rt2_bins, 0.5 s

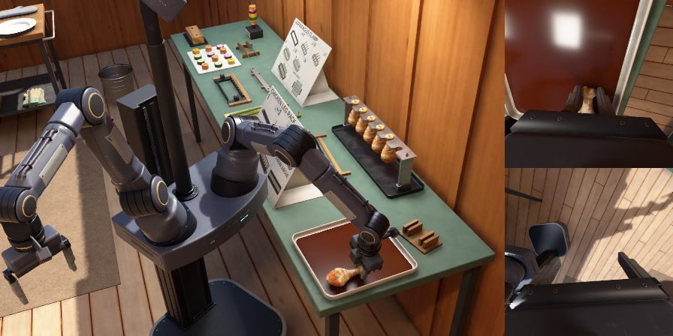R 202 -561 397, 0 0 -100, 0 -100 0, 110. L 539 184 26, -20 10 -97, 87 -44 -23, 30. Base. Camera 1112 -782 1247, -58 56 -59, 73 68 -8

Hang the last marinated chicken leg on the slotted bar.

0 128 128 128 128 128 128 0 125 123 163 126 125 128 189 128 128 128
